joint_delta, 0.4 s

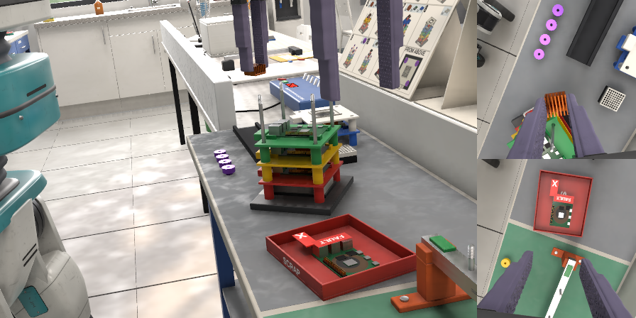R joints 105 29 -101 55 103 -95 90, 601 -265 249, 0 0 -100, 91 42 0, 64. L joints 91 37 -80 96 92 -101 15, 476 169 214, -1 1 -100, 70 72 0, 27. Torso joints 384. Base. Camera 510 -901 379, -7 95 -30, 99 4 -11

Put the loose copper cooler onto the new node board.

R501500500499501499499500 L532312483290491505629473 T499
